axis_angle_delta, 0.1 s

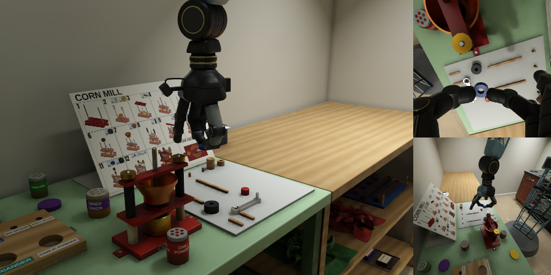R 643 -218 171, 0 0 -100, 73 -68 1, 16, tips 0 -22 158, 30 98 175, 0 17 160, -30 95 176. Camera 320 546 431, 37 -89 -28, -92 -38 -1

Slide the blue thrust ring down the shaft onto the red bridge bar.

position: 1.8 4.6 2.7; rotation: 0.76 0.04 0.65 0.6; gripper: 0.1; thumb: 0.0 0.8 -0.4; index: 0.0 -0.1 0.0; middle: 0.0 -1.1 -0.6; ring: 0.0 0.0 0.0
